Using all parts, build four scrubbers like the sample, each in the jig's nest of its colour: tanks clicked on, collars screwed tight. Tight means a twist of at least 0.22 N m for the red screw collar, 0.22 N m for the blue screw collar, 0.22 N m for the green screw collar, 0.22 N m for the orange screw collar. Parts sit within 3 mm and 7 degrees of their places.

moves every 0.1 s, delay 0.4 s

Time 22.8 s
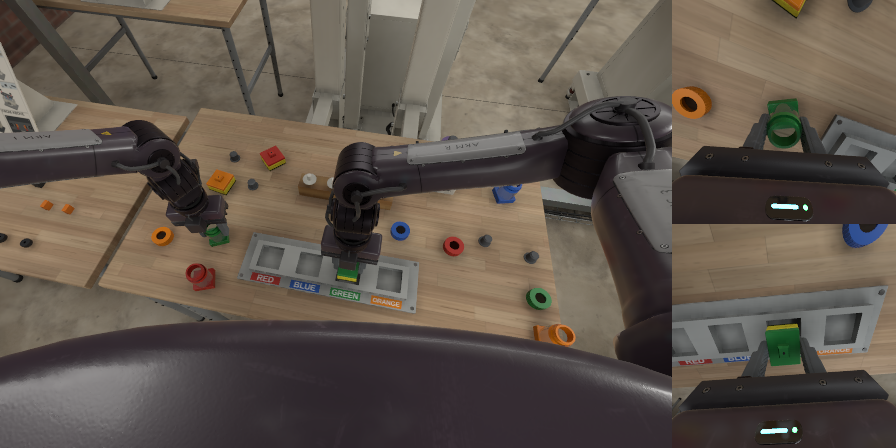C563 R503658306499600493598500481043e572562304 L422665330500600500600500507042e382550285 E502562

R501508499
R502506500
R502503500
R501501500
R501501500501500500500
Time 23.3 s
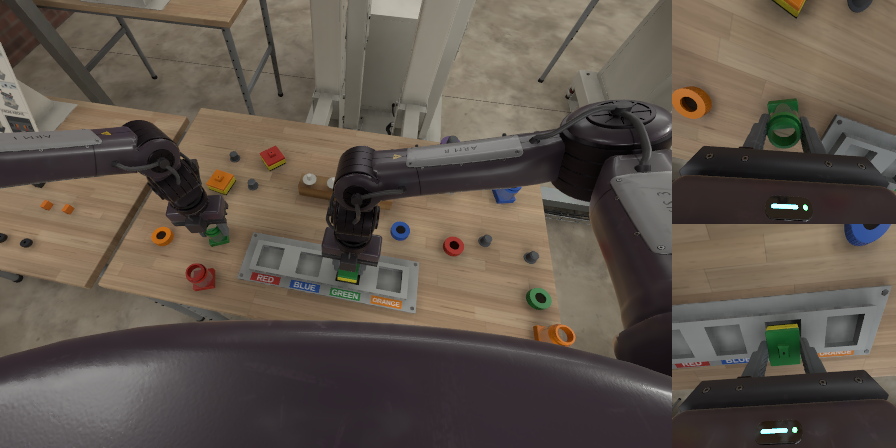C563 R503661306499600493598500481043e572564304 L422665330500600500600500507042e382550285 E502562

R501502499503500500500
R501504499505500499500
R501506498505500499500
R501507498
R501505499501500500500
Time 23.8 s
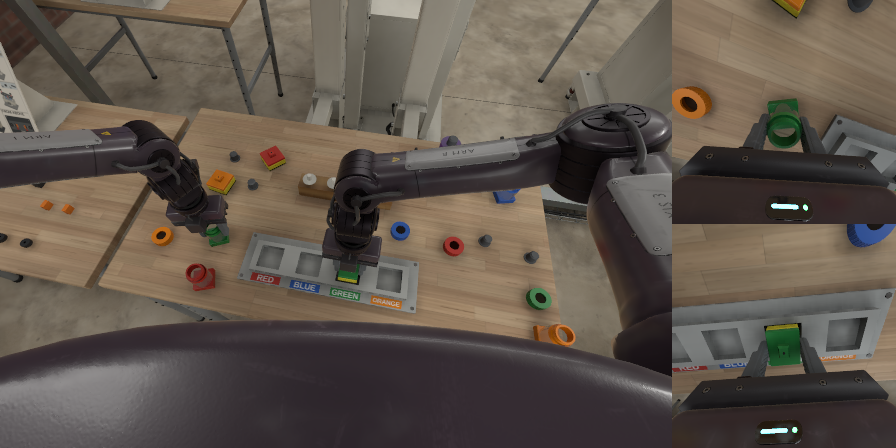C563 R504663306499600495598500481043e572564304 L422665330500600500600500507042e382550285 E502562

R501502499
hold
hold
R501500499500500500529
hold
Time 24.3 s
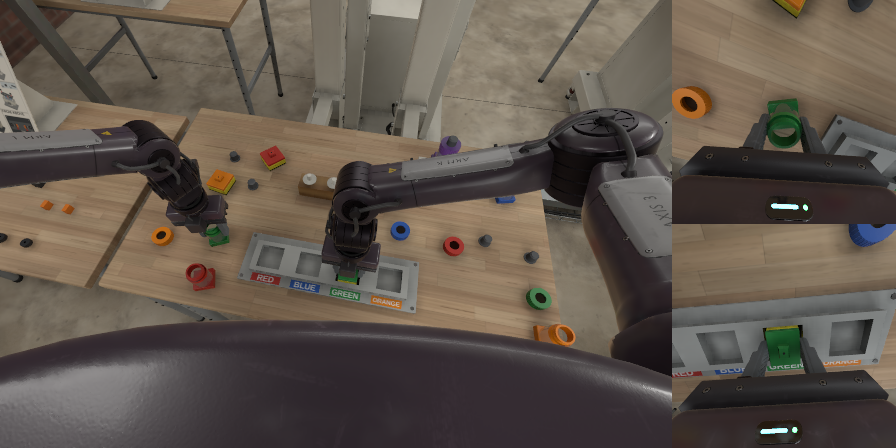C563 R503665306500600500598500481043e571566304 L422665330500600500600500507042e382550285 E502562

hold
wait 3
R501498499
R502490499
R503481501 L501498499
R510475507501500500500 L503491498
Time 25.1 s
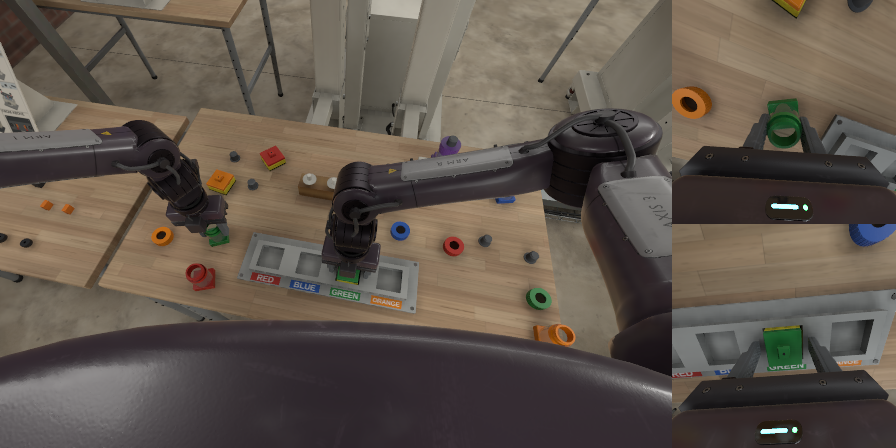C563 R504666306500600500598500481072e571566304 L422665330500600500600500507042e382550285 E502562

R518473513502500500500e514473501 L507484497
R529476521503500499500e519467499 L517480494500502500500
R537479527504499499500e527474493 L530480490500505500500
R541482530505499499500e530480489 L541484487500507501500
R542483532505500499500 L549490485500508501500
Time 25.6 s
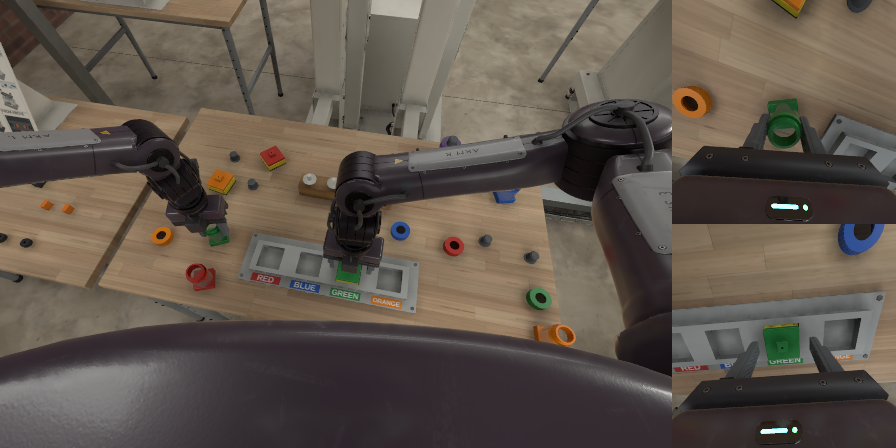C563 R506657308500600501598500481072e576558304 L423662330500600500600500507042e382549284 E502562

R542483532504500499500 L552493484500508500500
R541483531504499499500 L552494483500508500500
R540482531505499499500 L552493483500509499500e532499527
R541482532505499499500 L552493482500509499500
R541482532505500499500 L551494483500508500500
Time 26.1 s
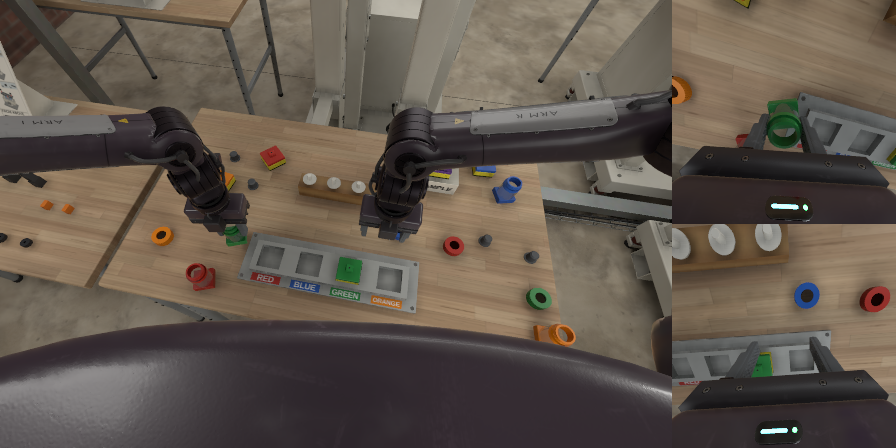C563 R526646325502600509598500482072e591546298 L442655324500600500600500496042e389547293 E502562

R540482532505500499500 L551494483500508500500
R540482532505499499500 L552494484500509500500
R540483531504499499500 L551494484500509500500
R540483531505500499500 L547495484500508500500
R540483532505500499500 L542497486500507499500
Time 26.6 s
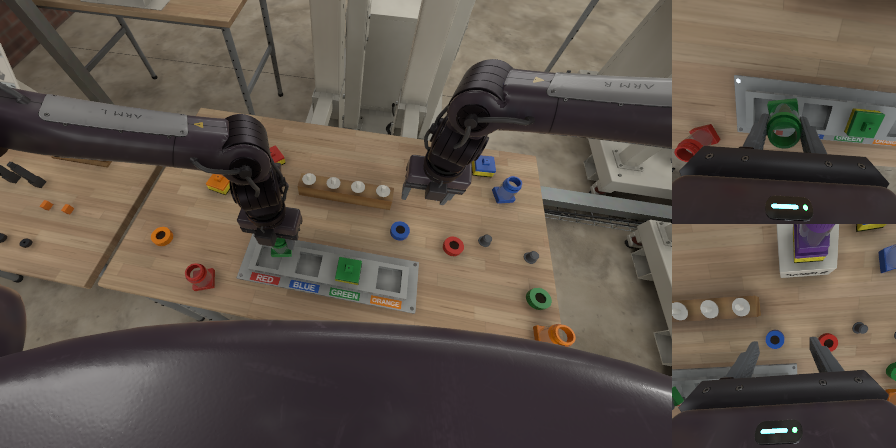C563 R548637343503598517599500483072e602541289 L470651315500600500598500480042e408548306 E502562

R539487532505499499500 L534498488500506499500e536500506
R538494531505499499500 L526500490500504500500e529500503
R535508528505500499500 L516500494500503500500
R533520527505500499500 L509500496
R529533523504500499500 L503501497
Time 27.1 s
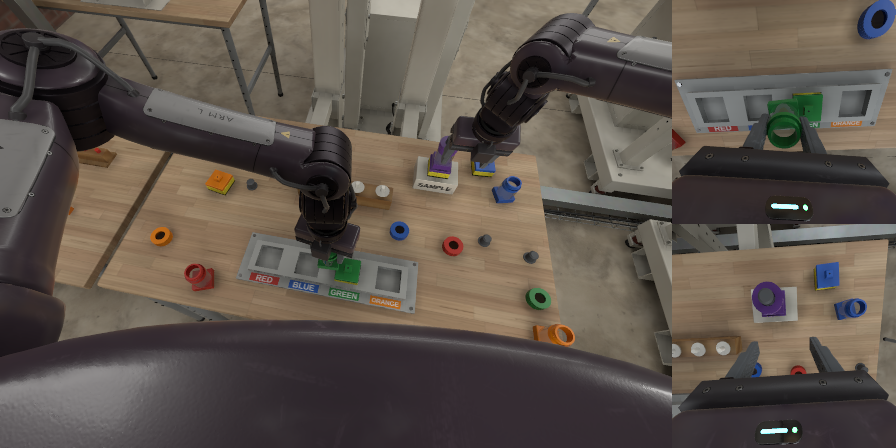C563 R570628361504597526599500484072e607539283 L496649307500600500594500466042e430549312 E502562

R525537522503500499500
R522538518503500499500
R520535515503499499500
R516529512503499500500
R511522509503500500500
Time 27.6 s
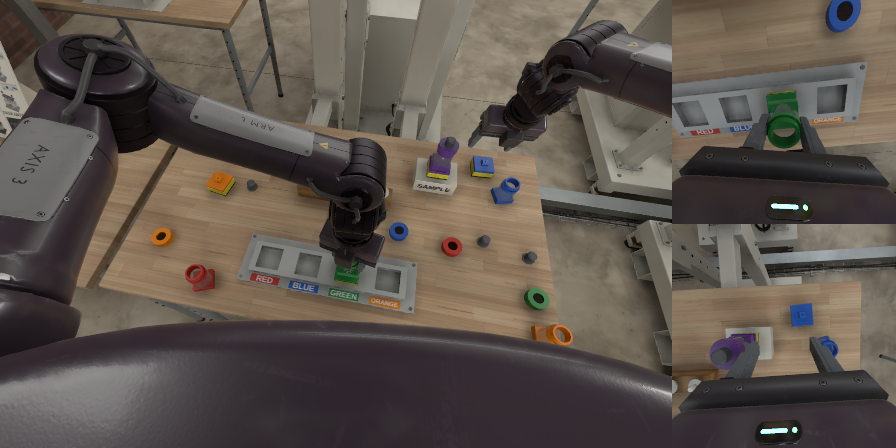C563 R589639376505594533599500485072e604546287 L503651305500600500593500462042e436552312 E502562

R506514505
R503508502
R501503500
hold
hold
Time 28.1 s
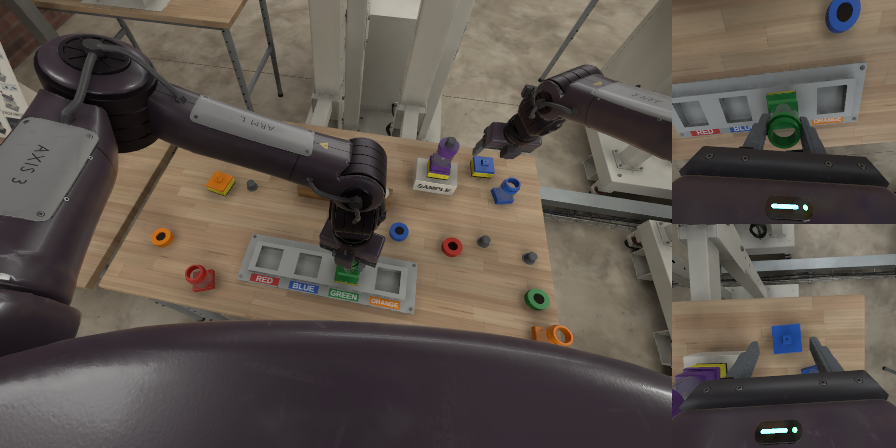C563 R599655384505593537599500486072e598556291 L503651305500600500593500462042e436551312 E502562

hold
hold
R497499498
R496498498 L498500499
R497498498
hold
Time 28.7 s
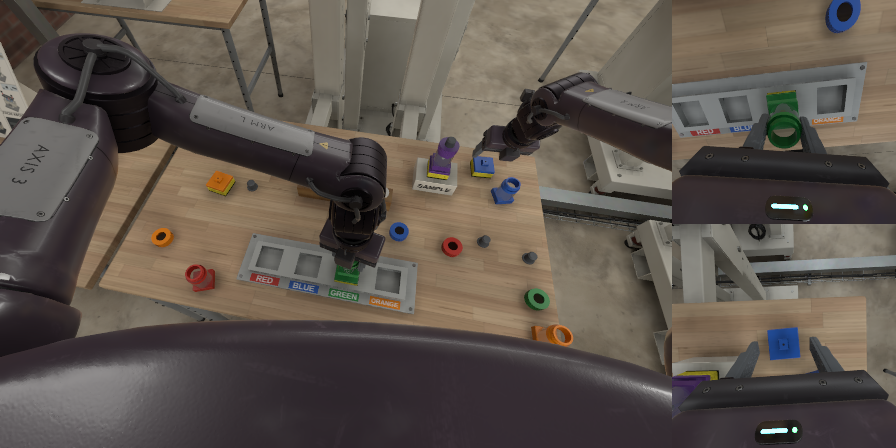C563 R600657385505593537599500486072e598556292 L503651305500600500593500462042e436551312 E502562

hold
R499506498500499500500 L498503498
R499514499 L497507498
R498519499500499500500 L497510499
R498520499 L498511499
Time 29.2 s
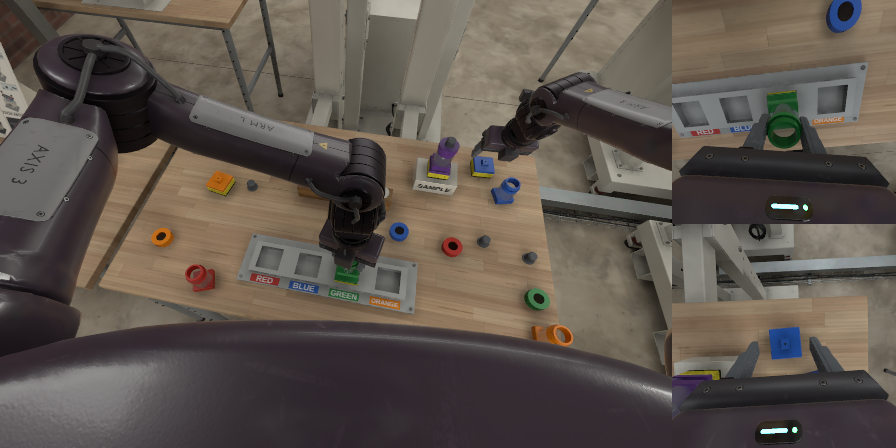C563 R600657385505593537599500486072e598556292 L503651305500600500593500462042e436552312 E502562

R498515498 L499512498
R498508498501500500468 L499511499
L499510499
hold
R499500500 L499505499
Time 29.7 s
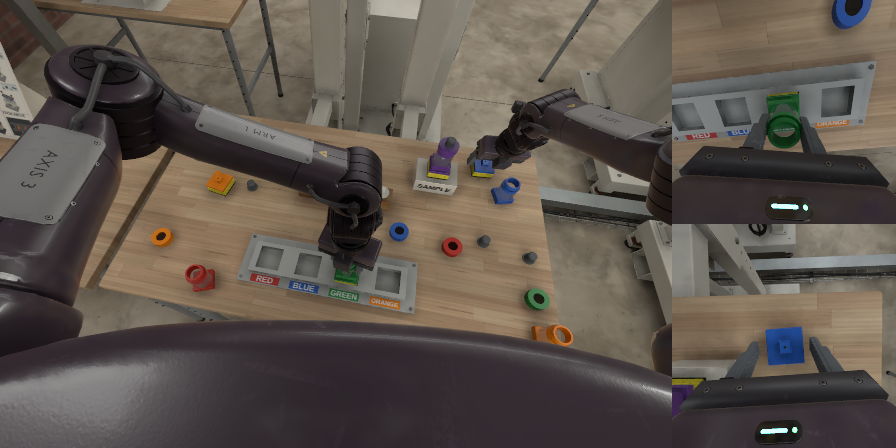C563 R599666385505593537599500487072e593563293 L502656305500600500593500462042e436555312 E502562

L499499499
L499494498
L499491498
L499492499
L499496499
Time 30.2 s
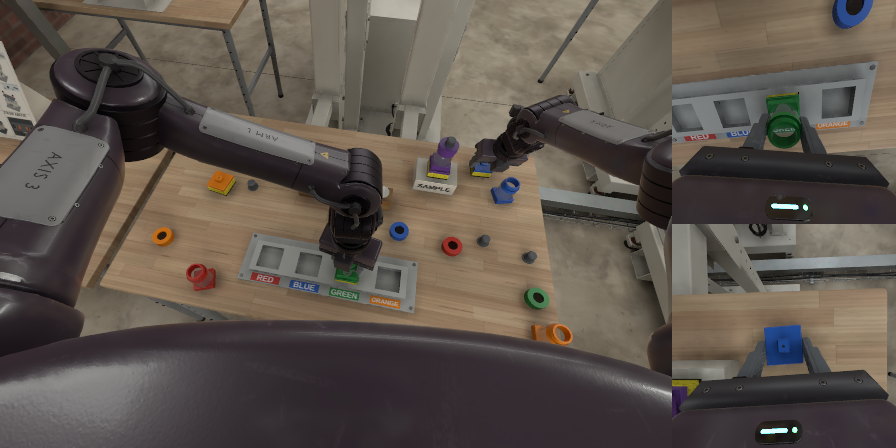C563 R600667386505592538599500487046e593564294 L502656306500600500593500462042e437555313 E502562

hold
hold
L499503499
L499506499
L499505499
R499498497 L499504499501500500519
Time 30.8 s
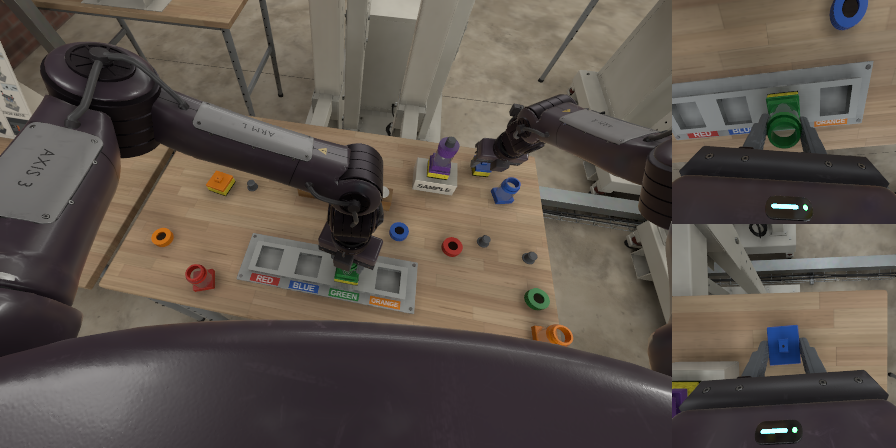C563 R600667386505592538599500487043e593563294 L502654305500600500593500462042e436553312 E502562

R497490495
R494480494 L499500499500500500500
R488467492
R482458489499500500500
R479454485
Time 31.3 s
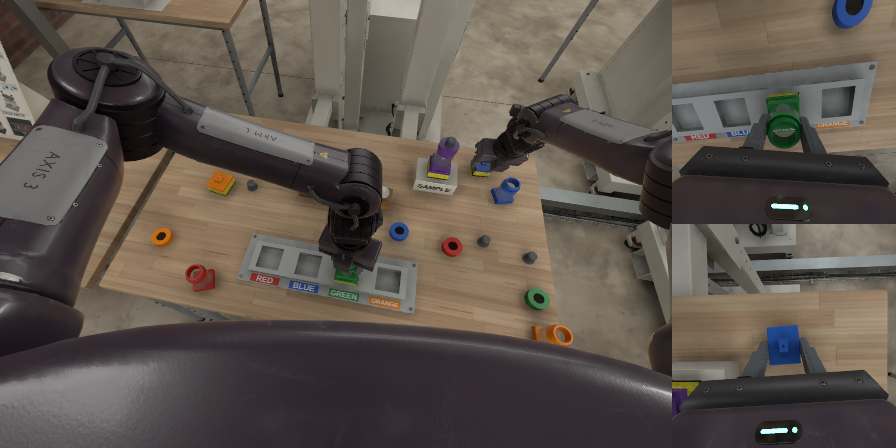C563 R599667385505593538599500487043e595562293 L502656305500600500593500462042e436555312 E502562

R477453484
R475452484
R475453484499501500500
R475454484e502478497
R473457483 L499498499
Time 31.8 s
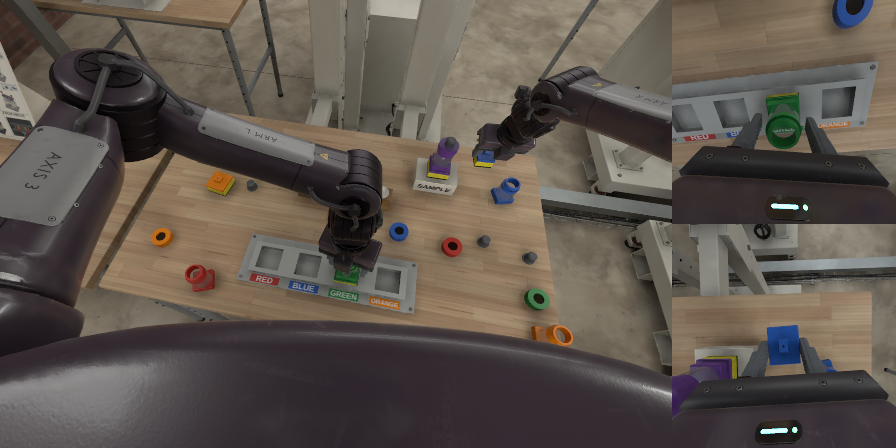C563 R591647380505593537599500487043e605549286 L502656305500600500593500462061e436555312 E502562

R469466480 L499490499
R464476477499501500500 L499480499
R458487474 L497471500
R455496472 L494467502e493472501
R454503471498501500500 L485473509e488469499
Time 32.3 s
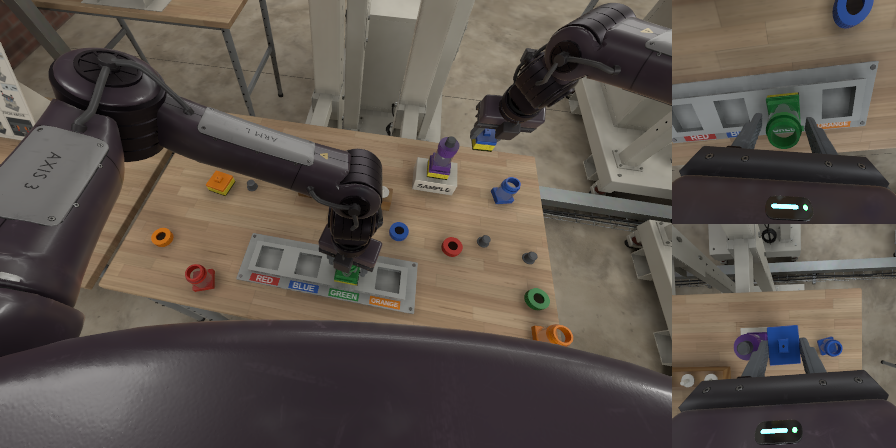C563 R578623371505593537599500486043e608538282 L502655305500600500592500462061e436554312 E502562

R454506471 L475484516500500500510e478477497
R453509472 L466497523
R453509472 L460504529
R454511471499501500500e474501521 L456509531
R454510471e468493522 L456509531
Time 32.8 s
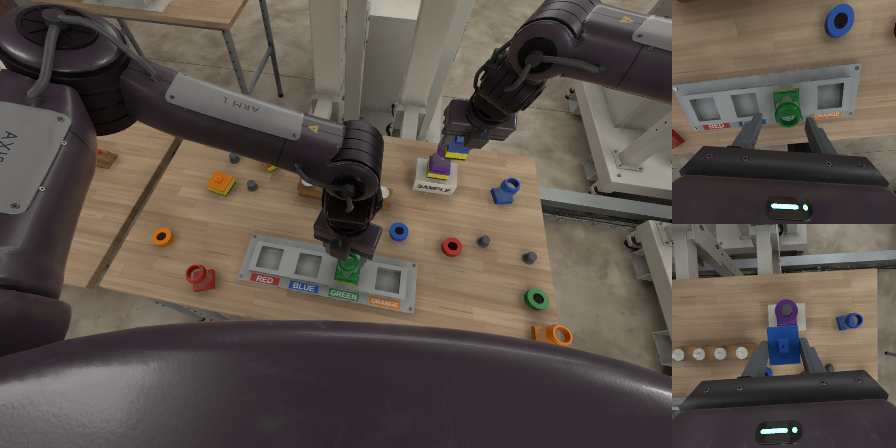C563 R555620357505593535599500485043e604537287 L498642308500600500592500462061e429542312 E502562

R454510470e464492522 L456508531
R455510470499500500500e460490521 L457508531
R456510471499501500500e456493520 L457508530
R455510471e453491517 L457509531
R456511471e450498515 L457509531500499500500
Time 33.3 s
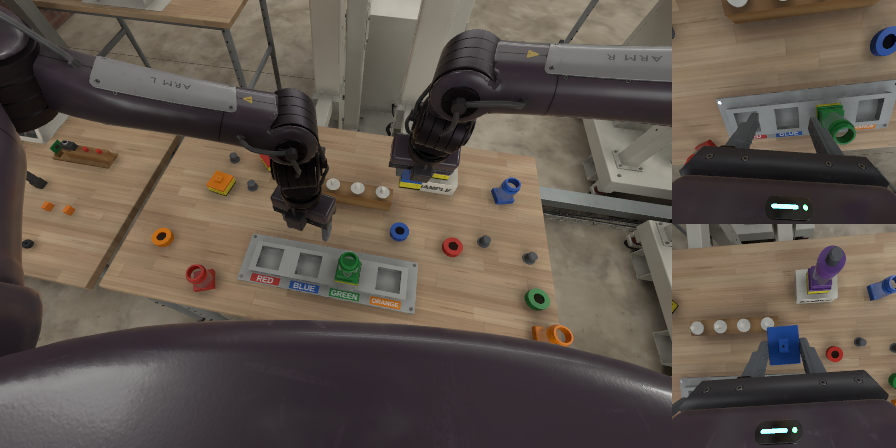C563 R530625342506594534599500484043e590535297 L476645325500600500593500462071e411541307 E502562

R456510472499501500500e449498511 L457508530
R457511472e448498507 L458508531
R459514472e451506504 L458508531
R464521475499500501500e456517502 L459508531
R469530478 L460508531e503514503
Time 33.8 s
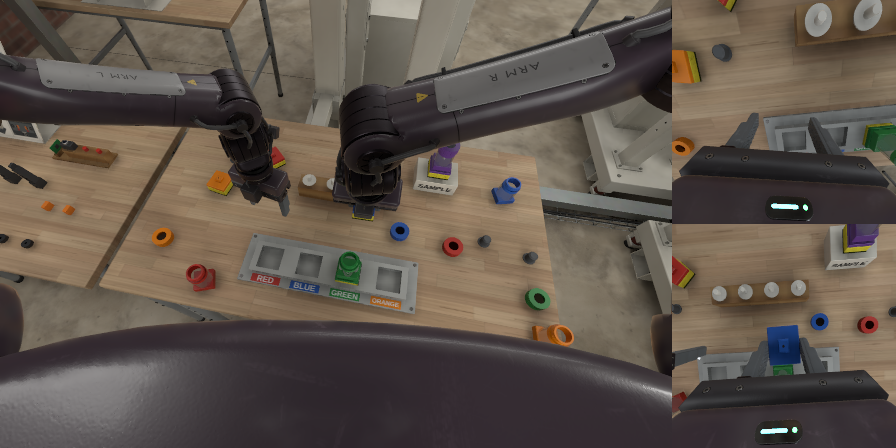C563 R506632327506594533598500482043e563532306 L453650342500600500593499463071e402542302 E502562

R476534484 L462507528
R482535487e476533500 L465506525
R487530489 L473504521e512514506
R491524491 L479503516e511517505
R494516494500501501500 L486503508
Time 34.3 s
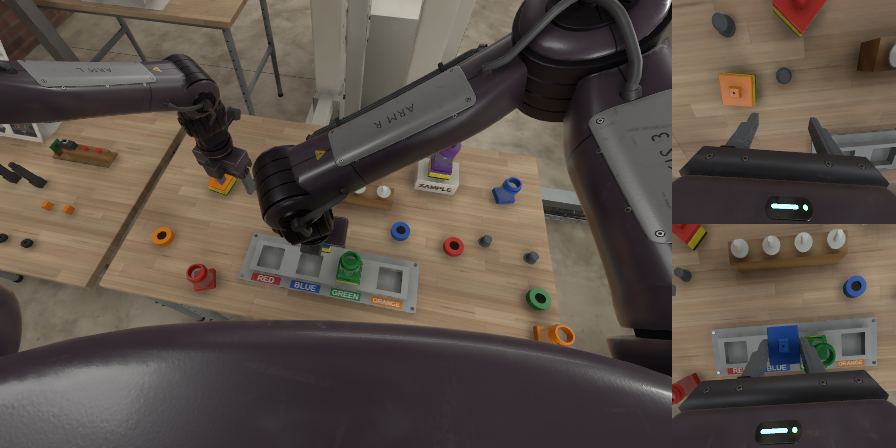C563 R486643314506595531598500482043e540540307 L430654360501600500593499463071e402546302 E502562

R498509497 L492500505
R501504498500500500500
hold
R501499499 L501499498
hold
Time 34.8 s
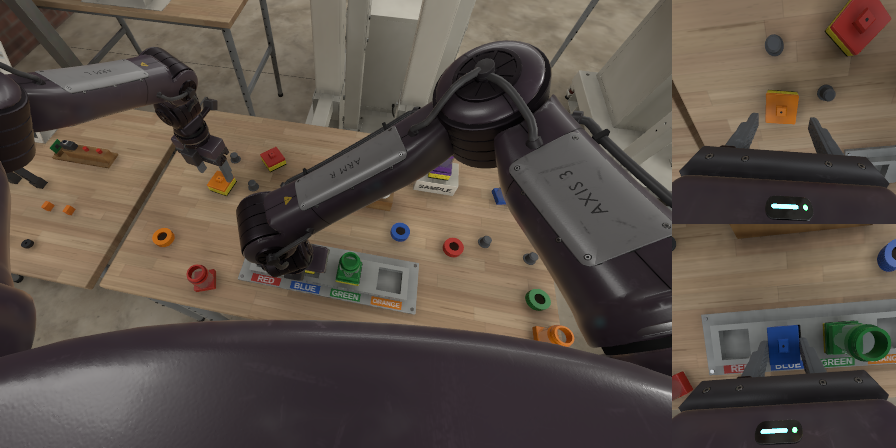C563 R480658310506595531598500481043e534551305 L417658369500600500593499463071e406551304 E502562

hold
hold
hold
hold
R503500499 L503499498
hold
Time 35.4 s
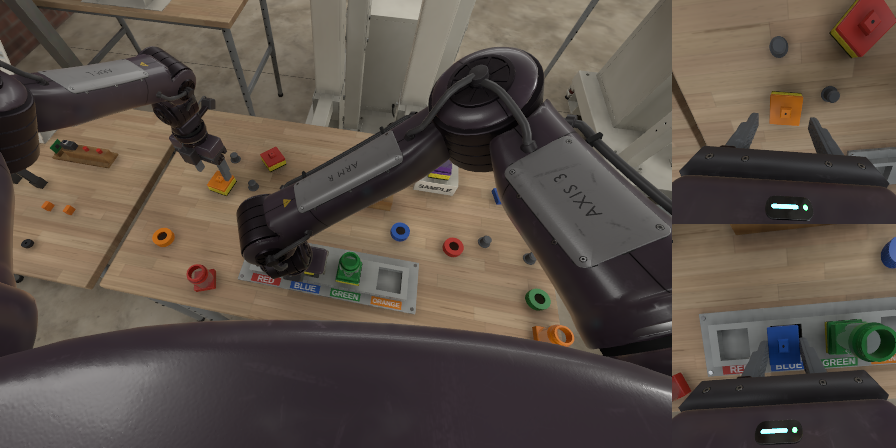C563 R479658310506595531598500481043e533551305 L416658370500600500593500463071e406552304 E502562

hold
R502499499 L501498497
hold
L501499498
R501502498 L502505499
R502506498 L503512499500499500500
